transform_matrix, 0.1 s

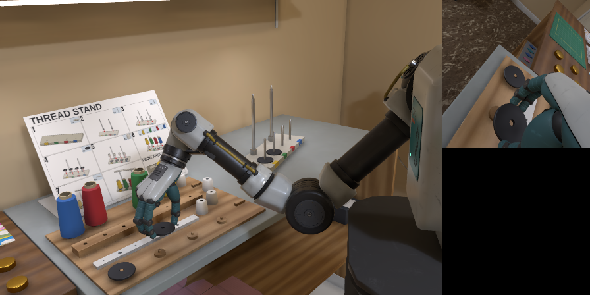R 556 -84 66, 0 0 -100, 48 88 0, 49, tips 15 15 124, 24 79 125, 6 78 125, -10 41 56, -22 41 51. Base. Camera 192 614 523, 28 -90 -34, -96 -28 -5
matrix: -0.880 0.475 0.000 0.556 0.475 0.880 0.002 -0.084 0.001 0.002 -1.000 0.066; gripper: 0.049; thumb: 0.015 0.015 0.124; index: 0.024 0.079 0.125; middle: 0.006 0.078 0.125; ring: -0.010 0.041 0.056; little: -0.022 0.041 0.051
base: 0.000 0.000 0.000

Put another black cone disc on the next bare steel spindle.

matrix: -0.762 0.648 0.000 0.551 0.648 0.762 0.003 -0.142 0.002 0.002 -1.000 0.098; gripper: 0.034; thumb: 0.016 0.030 0.122; index: 0.023 0.072 0.125; middle: 0.006 0.070 0.123; ring: -0.011 0.042 0.056; little: -0.021 0.041 0.051
